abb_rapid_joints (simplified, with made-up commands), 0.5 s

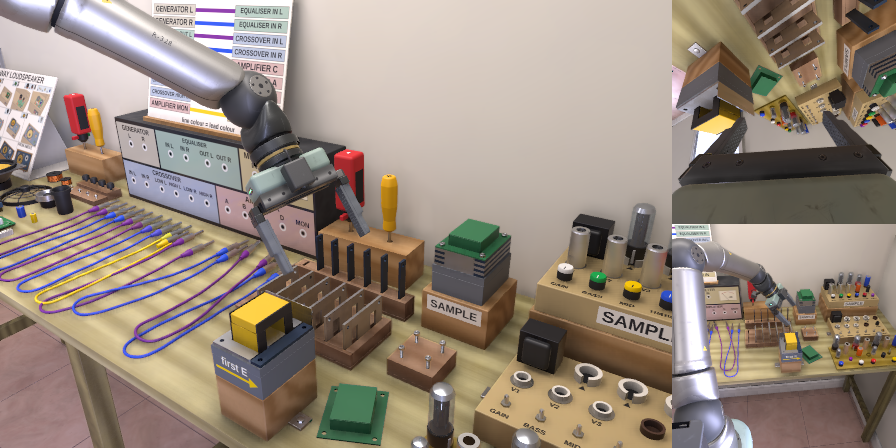R joints -9 39 -37 94 -21 47 -71, 552 -290 195, -8 -61 -79, 92 -36 19, 110. Torso joints 514. Camera 22 -727 539, 72 56 -41, 61 -79 -3
MoveAbsJ [-9.5,38.7,-36.8,93.7,-20.6,46.9,-71.1], v10, fine, tool0;
g_MoveTo 110.0;
Set_torso [513.7];

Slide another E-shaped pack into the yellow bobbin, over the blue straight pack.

MoveAbsJ [-11.6,52.8,-37.9,89.1,-31.0,39.5,-72.3], v200, fine, tool0;
